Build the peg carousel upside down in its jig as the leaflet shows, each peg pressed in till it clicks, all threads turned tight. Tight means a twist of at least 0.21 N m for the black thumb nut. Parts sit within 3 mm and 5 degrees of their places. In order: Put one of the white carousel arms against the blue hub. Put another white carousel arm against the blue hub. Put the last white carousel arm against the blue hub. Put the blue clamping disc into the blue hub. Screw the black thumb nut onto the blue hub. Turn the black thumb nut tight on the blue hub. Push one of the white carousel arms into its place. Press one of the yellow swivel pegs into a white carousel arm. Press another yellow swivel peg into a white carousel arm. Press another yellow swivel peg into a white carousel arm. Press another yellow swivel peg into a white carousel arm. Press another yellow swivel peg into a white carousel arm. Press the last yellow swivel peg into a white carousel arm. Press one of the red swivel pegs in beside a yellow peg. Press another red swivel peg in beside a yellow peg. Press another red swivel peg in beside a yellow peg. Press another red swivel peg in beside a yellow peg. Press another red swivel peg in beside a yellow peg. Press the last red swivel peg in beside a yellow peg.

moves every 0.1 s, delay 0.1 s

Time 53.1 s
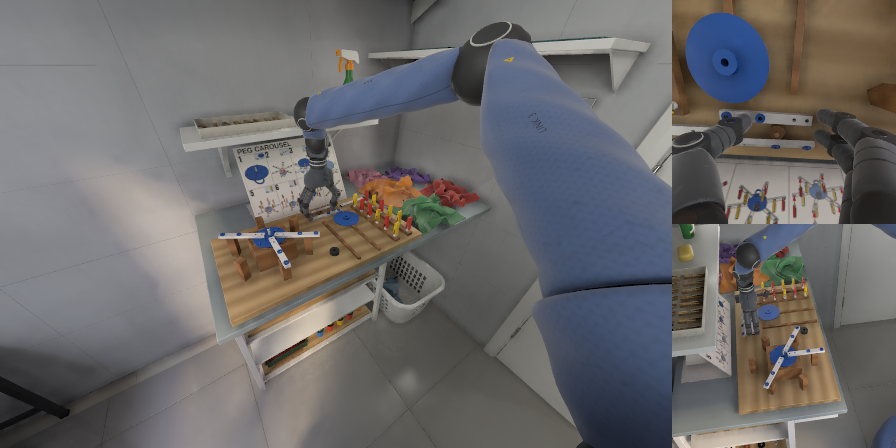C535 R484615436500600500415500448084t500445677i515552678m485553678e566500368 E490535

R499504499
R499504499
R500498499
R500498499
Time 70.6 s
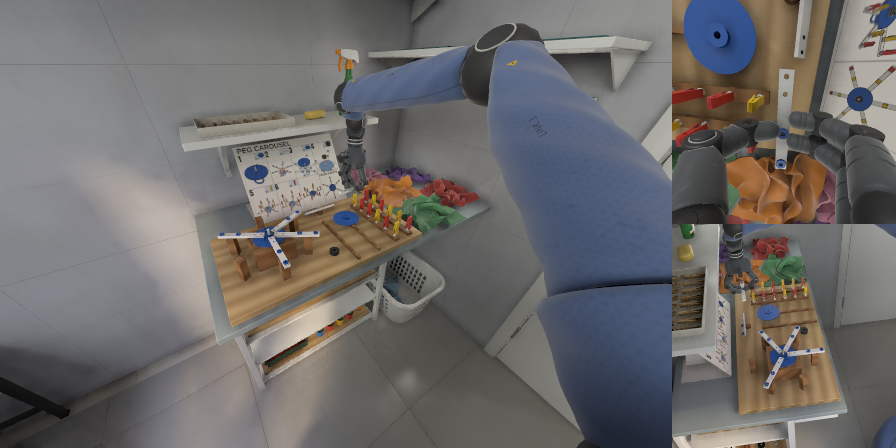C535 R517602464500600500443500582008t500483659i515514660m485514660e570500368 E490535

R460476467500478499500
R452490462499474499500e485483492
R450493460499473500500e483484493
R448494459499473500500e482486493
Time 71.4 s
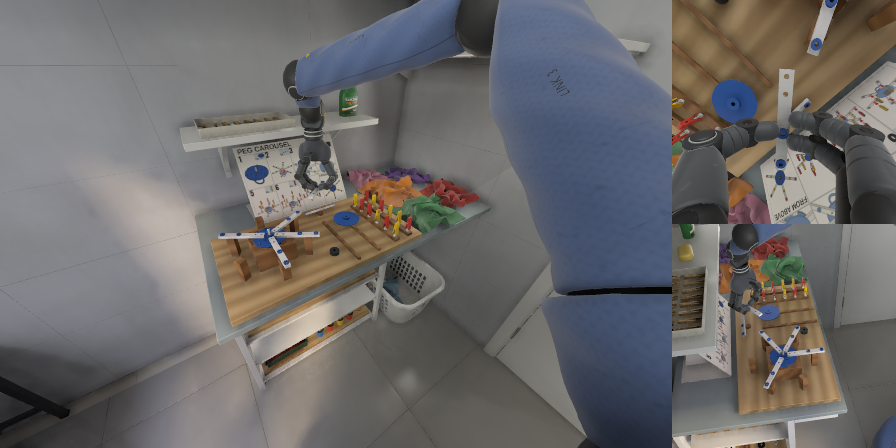C535 R479591434501600500403501524008t500483659i515514660m485514660e558481359 E490535

R450497459500473500500e473491493
R449499459500473500500e471492493
R450499459499473501500e470493493
R453500462499475501500e471495493
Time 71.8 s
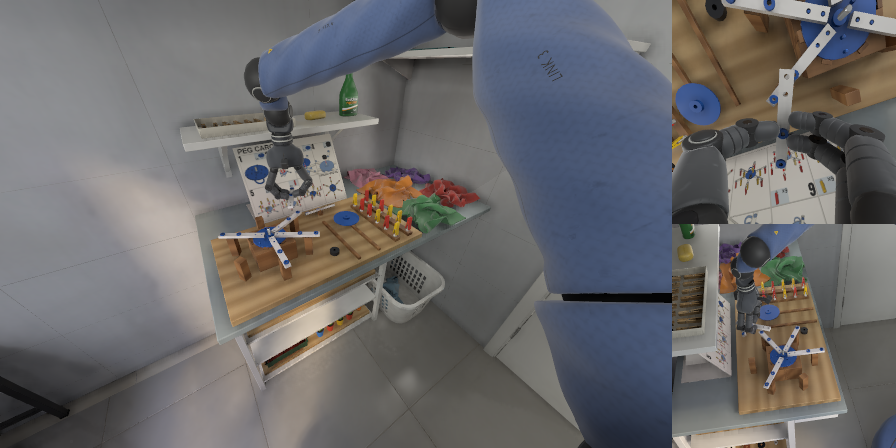C535 R458590418501600501401501484008t500483659i515514660m485514660e547475355 E490535

R458502466499477501500e472497494
R464506471499481500500
R471510477500485500500
R482516485500490501500
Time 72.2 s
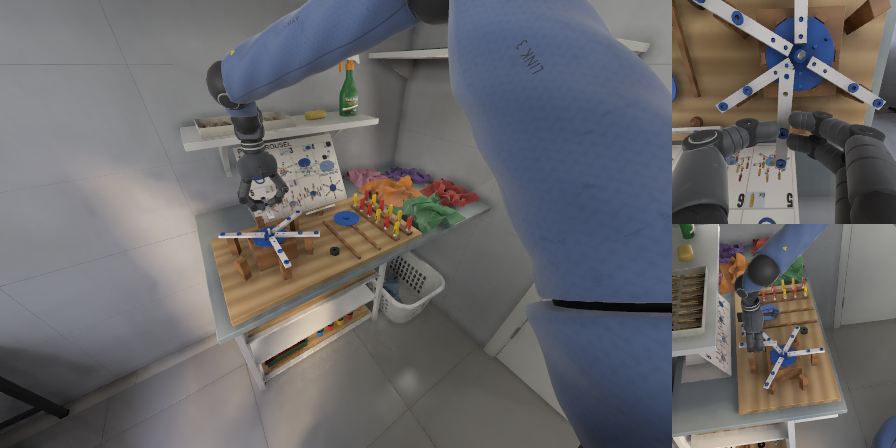C535 R441592405501600500411501454008t500483659i515514660m485514660e535473352 E490535

R492519492
R498517497
R499510499500500500500
R499504498
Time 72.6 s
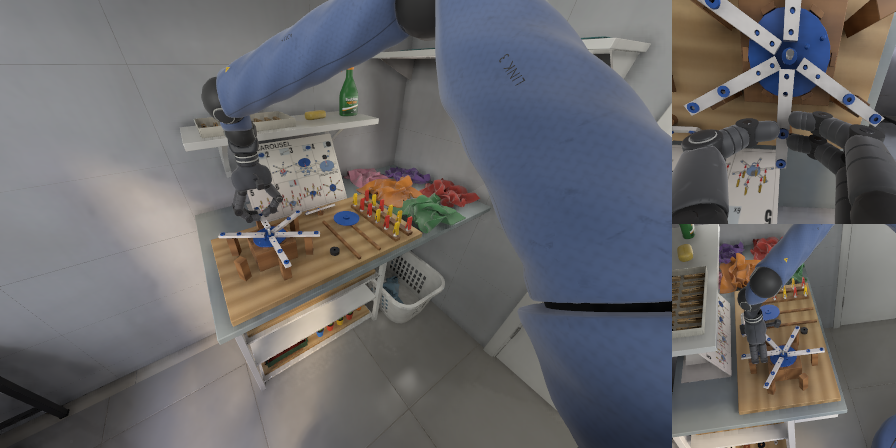C535 R438600402500600500414500449008t500483659i515514660m485514660e532476353 E490535

hold
hold
hold
hold
R498499499501499499500
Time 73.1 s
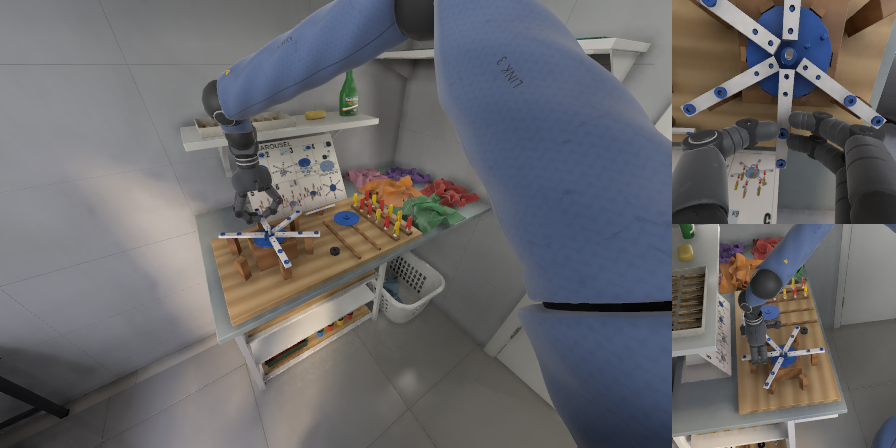C535 R438601402500600500414500449008t500483659i515514660m485514660e532477354 E490535

R497499499502499498500
R497499498504500497500
R498499498504500496500
R499500498503500497500
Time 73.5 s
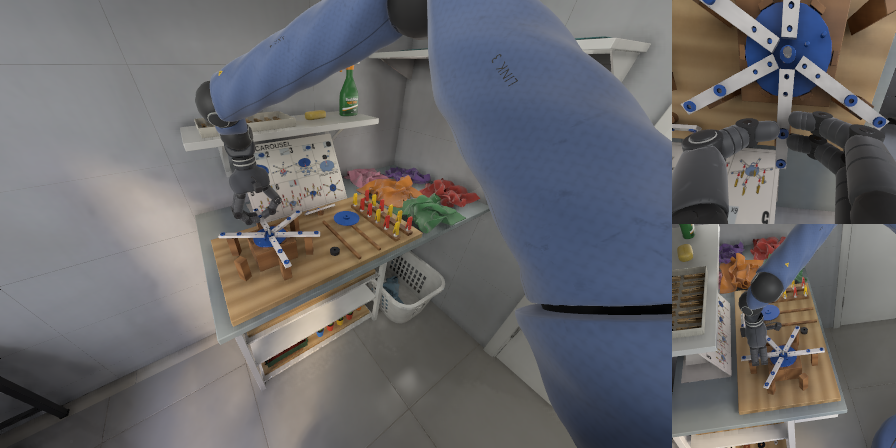C535 R437601402503600504415505448008t500483659i515514660m485514660e530476353 E490535

R499502499
R500504499
R500504499
R500504499
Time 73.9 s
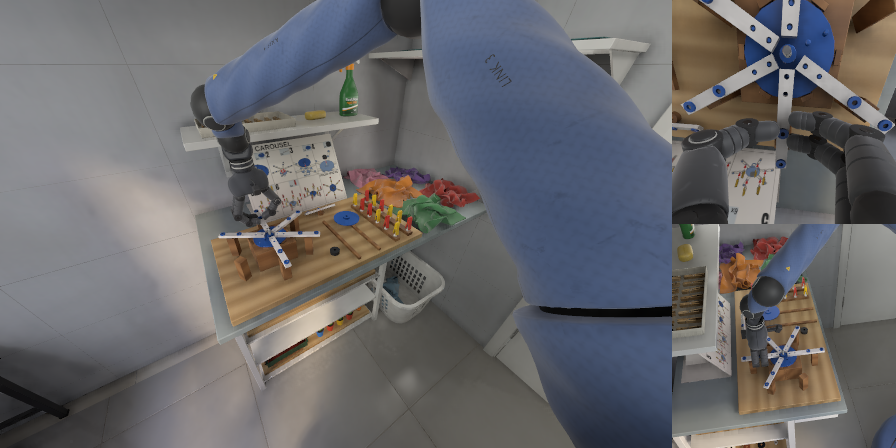C535 R437602402505600505415507448008t500483659i515514660m485514660e527476352 E490535

R499504499
R499503499
R499499499t500506497i500497500
hold
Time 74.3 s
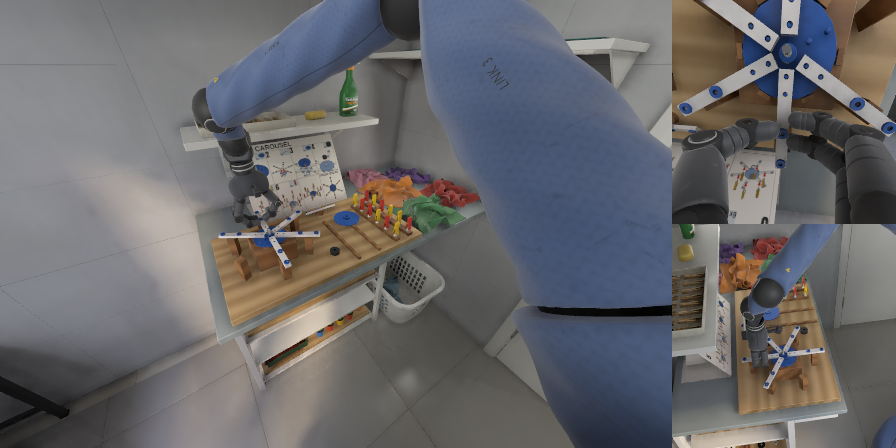C535 R437603402505600505415507448008t500483659i515514659m485514660e527477353 E490535

hold
hold
hold
hold
R499498499t500505497m500497499
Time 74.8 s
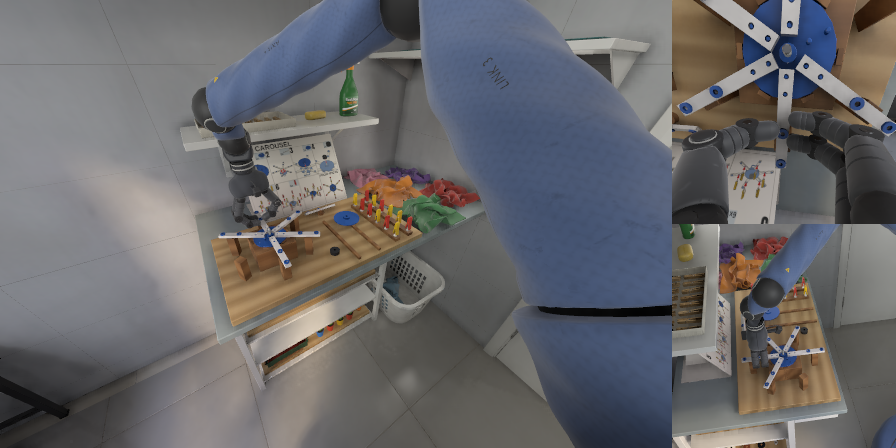C535 R437603402505600505415507448008t500483659i515514660m485514660e527477353 E490535

Rt500502499i500499500m500499500
Rt500499500i500501500m500501500
Rt500497500i500502500m500502500
Rt500496500i500504500m500504500
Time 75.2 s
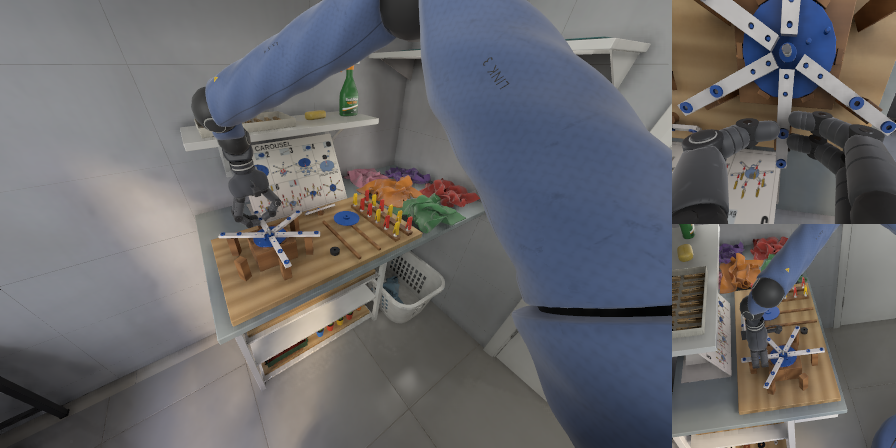C535 R437603402505600505415507448008t500483659i515514660m485514660e527477353 E490535

R500497499t500494500i500507500m500507500
R500492499
R501486501500502500500
R507479507501508501500
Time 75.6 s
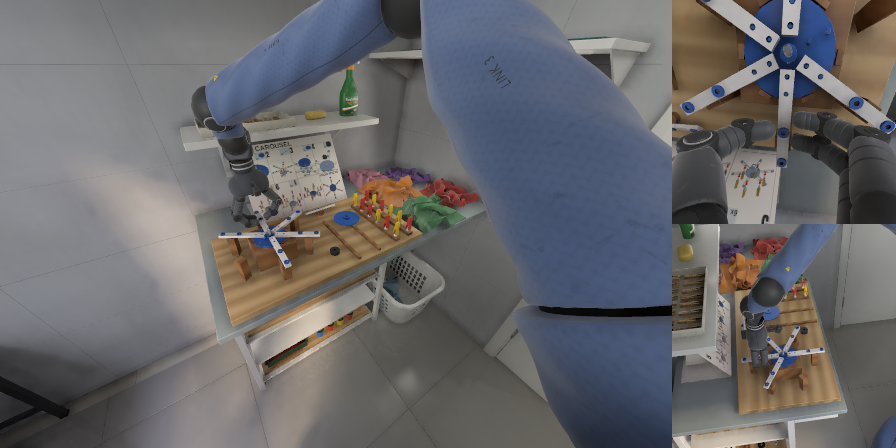C535 R437602402505600505415507448020t500478659i515520660m485520660e527476352 E490535

R516478515501515502500
R529485527501526503500
R538496538501535504500e531515516
R543505543502539504500e534520518
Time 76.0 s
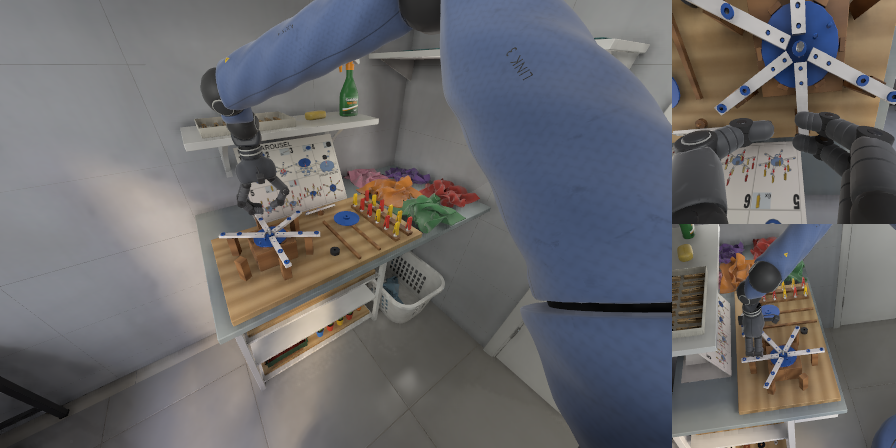C535 R447595411503600505403504475022t500477659i515522660m485522660e539477355 E490535

R543509542502540504500e534524519
R543514542501541504500e533529521
R543518543501540504500e532532520
R540520540501537504500e528532518
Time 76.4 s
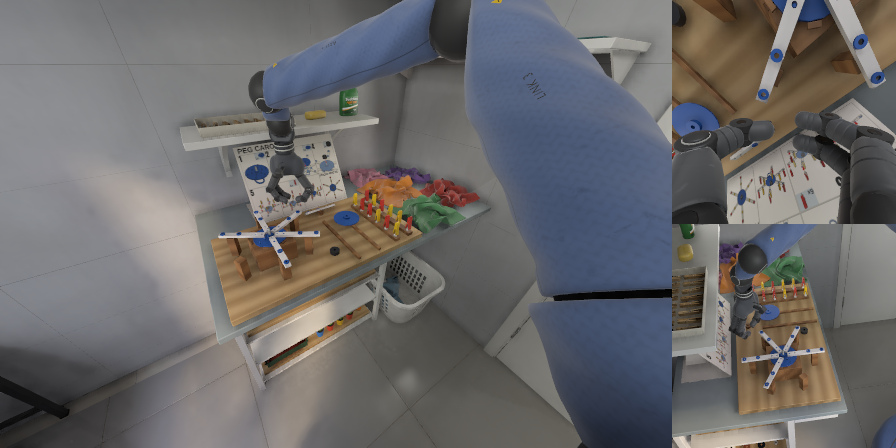C535 R463599427500600505404499527022t500477659i515522660m485522660e550484361 E490535

R536520536501534503500e524531515
R531518531501529503500e520528513
R526516526501525503500e516525511
R520515519500519502500
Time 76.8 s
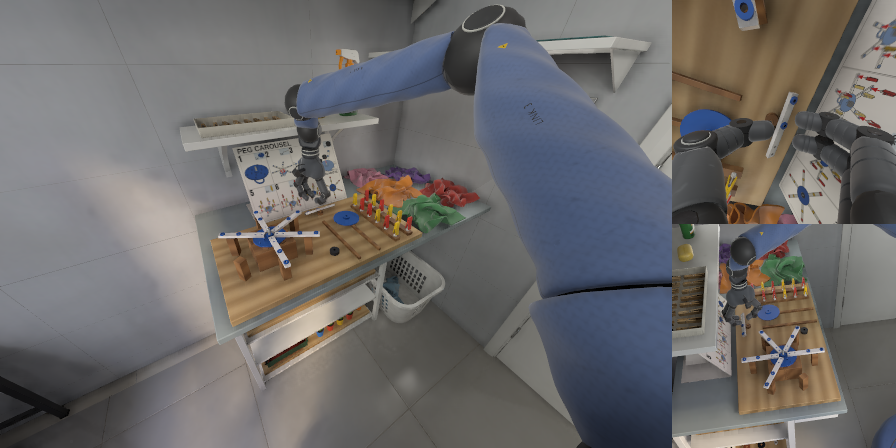C535 R478607443498600506429494570022t500477659i515522660m485522660e561496367 E490535

R515514513500514501500
R508512508501508501500
R504508504501504500500
hold
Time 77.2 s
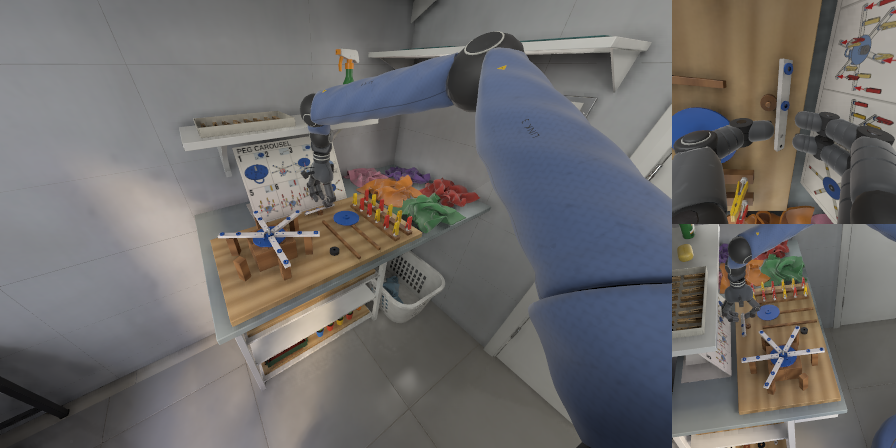C535 R485614450496600506446493584022t500477659i515522660m485522660e566503369 E490535

R499500499
hold
hold
hold
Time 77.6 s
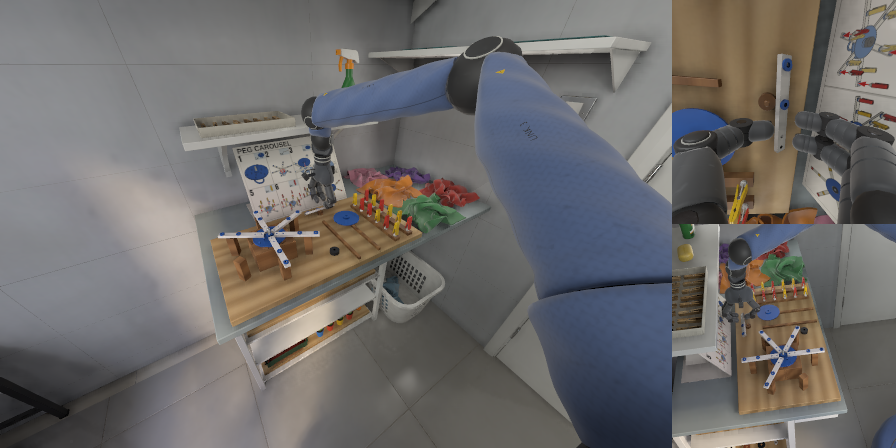C535 R486615450497600506447493584022t500477659i515522660m485522660e566504370 E490535

R499499499
R499502499
R499504499
R499504499
R499504499
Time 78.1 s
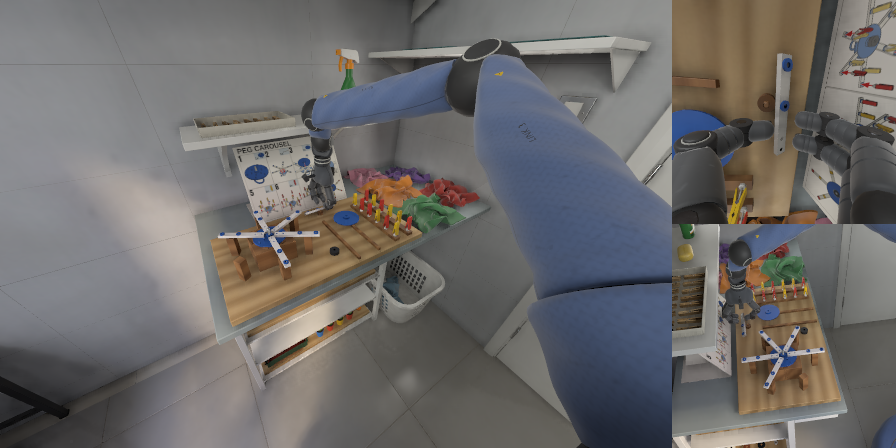C535 R486617450497600506447493584022t500477659i515522660m485522660e565504370 E490535

R499504499
R500505499
R499504499
R499504499
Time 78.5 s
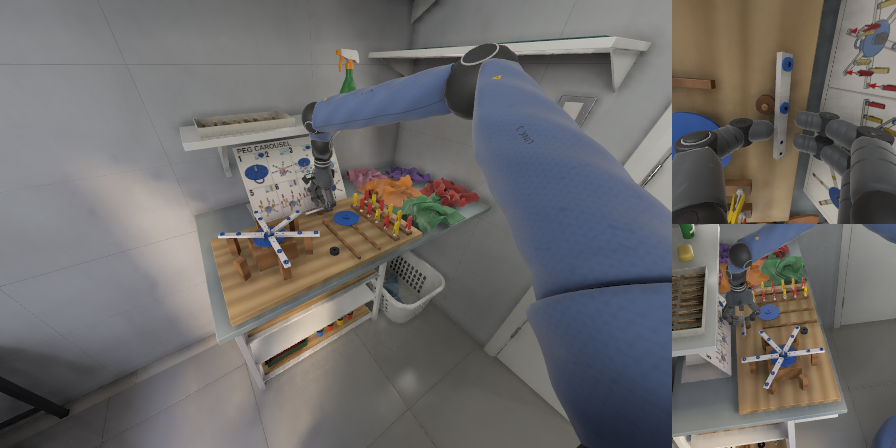C535 R486619450497600506447493584022t500477659i515522660m485522660e566506371 E490535

R498502500500499500500
R498501502
R497500502500498500500
R497500502500497500500
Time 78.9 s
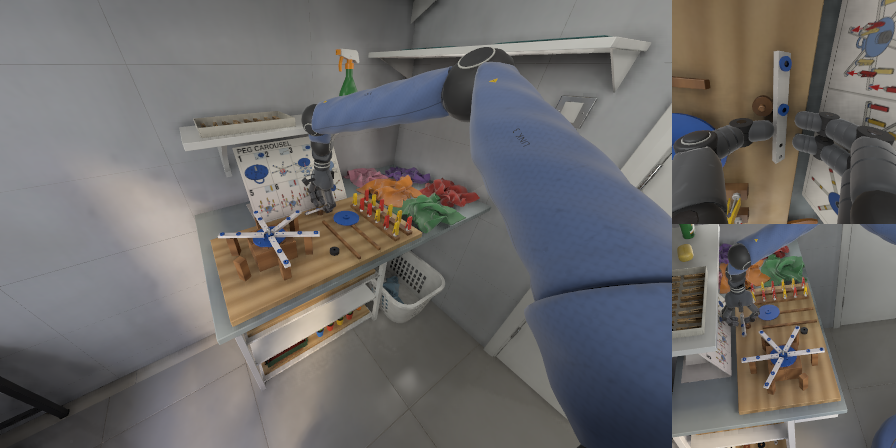C535 R485621451497600506446493584022t500477659i515522660m485522660e565507371 E490535

R496499502500497500500
R497499502501497500500
R497499501
R498499501500498500500e493501501
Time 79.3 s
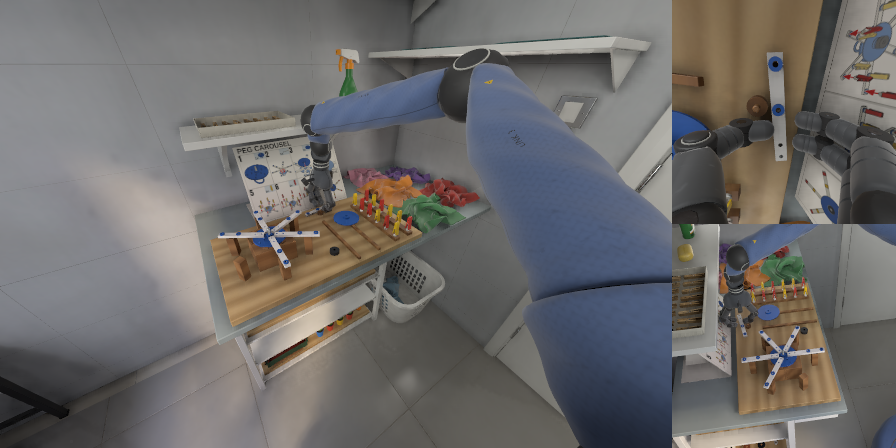C535 R484621452496600506442493581022t500477659i515522660m485522660e563508372 E490535

R498499500500497500500
hold
R500498497500498500500
R501498496500498500500
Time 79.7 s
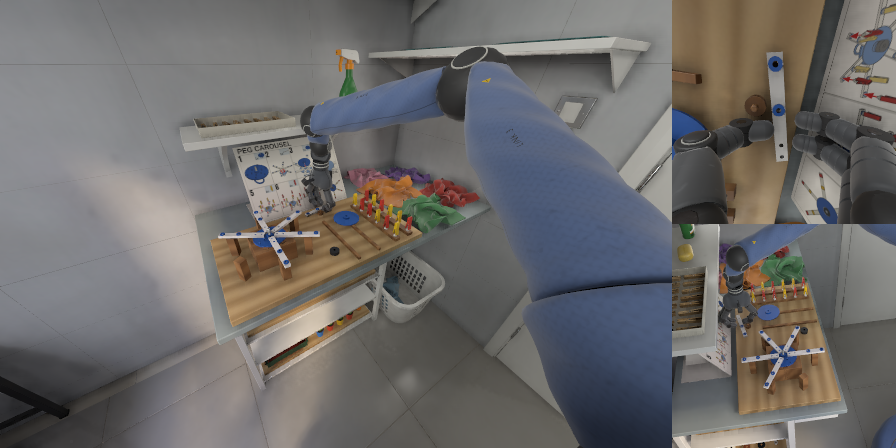C535 R484621453496600506440493579022t500477659i515522660m485522660e562507371 E490535

R501498495500497499500
R501498495
R500499496500498500500
R500499498
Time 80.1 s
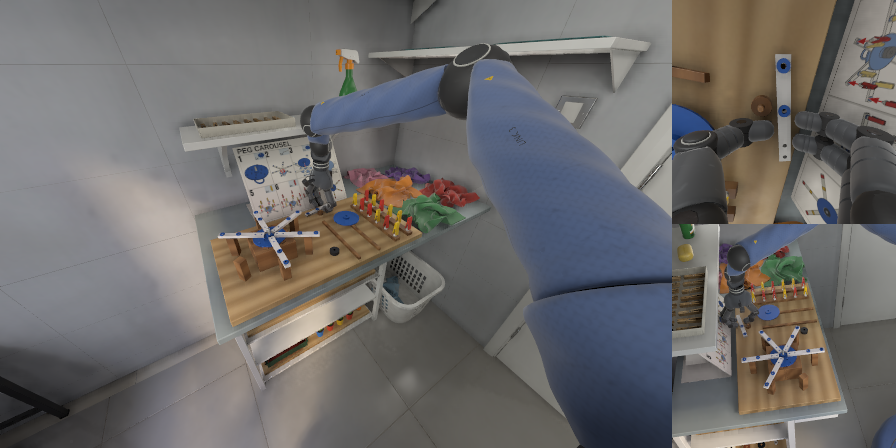C535 R484621451497600506437493577022t500477659i515522660m485522660e563506371 E490535

hold
hold
R498499499499498499500
R498499499498496498500
